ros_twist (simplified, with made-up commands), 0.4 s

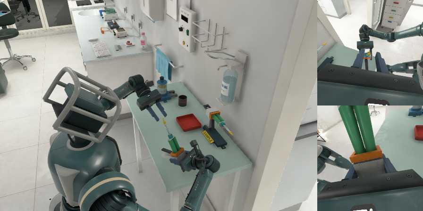R 437 -6 98, -28 86 -42, 94 33 6, 58. L 396 73 305, 18 -84 -50, -98 -10 -17, 32. Base. Camera -26 -764 1000, 37 74 -56, 89 -46 -3

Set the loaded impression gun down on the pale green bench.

right_twist: {linear: {x: 0.021, y: 0.013, z: -0.027}, angular: {x: -0.02, y: 0.06, z: 0.00}}
right_gripper: {position: 0.048}
left_twist: {linear: {x: -0.040, y: 0.145, z: 0.139}, angular: {x: 0.00, y: 0.00, z: 0.00}}
left_gripper: {position: 0.032}
cmd_vel: {linear: {x: 0.000, y: 0.000}, angular: {z: 0.000}}
